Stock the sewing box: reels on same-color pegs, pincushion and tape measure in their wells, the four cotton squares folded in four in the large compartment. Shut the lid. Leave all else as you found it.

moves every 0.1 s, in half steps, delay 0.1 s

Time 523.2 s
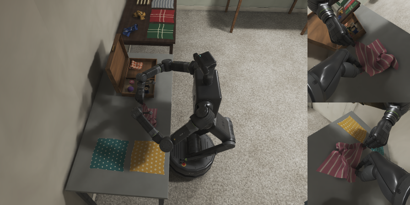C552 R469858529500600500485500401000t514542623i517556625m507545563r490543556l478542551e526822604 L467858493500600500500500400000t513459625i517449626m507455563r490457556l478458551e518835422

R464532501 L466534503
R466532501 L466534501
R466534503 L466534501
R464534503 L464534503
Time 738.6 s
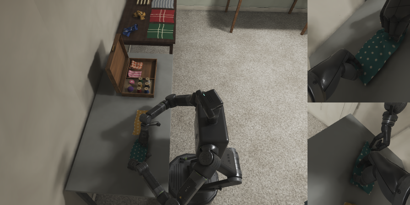C552 R482880445500600500486500401014t515526624i515567625m506543574r490540566l479539559e535844524 L463882402510598514583500444000t516463623i516443625m507456573r491459564l478460558e525828318

R528496499t500499500i500501500m500501500r500500501l500500501
R522488498m500500501
R514478499m500500502r500500502l500500502
R506470499
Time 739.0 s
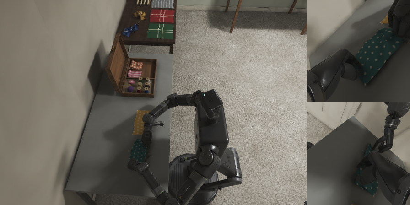C552 R487879444500600500486500401013t515527624i516566625m506544574r490540566l479539560e536844526 L463882402510598514583500444000t516463623i516443625m507456573r491459564l478460558e525828318

R502468502
R502470500
R502474500
R502480500
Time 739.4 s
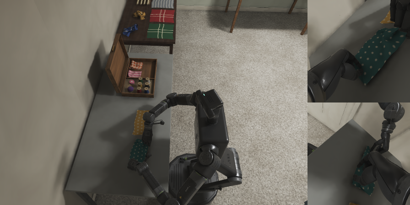C552 R487873444500600500486500401014t515526624i515567625m506543574r490540566l479539560e535842526 L463882402510598514583500444000t516463623i516443625m507456573r491459564l478460558e525828318

R500486500
R500492502
hold
hold
